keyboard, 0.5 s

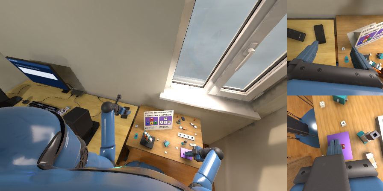R 357 913 148, -55 83 13, 29 5 96, 3. L -159 672 422, 25 85 46, 88 1 -48, 94. Base. Camera 1711, 0 76 65, 100 0 0

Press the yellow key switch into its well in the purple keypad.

R> f7 x3
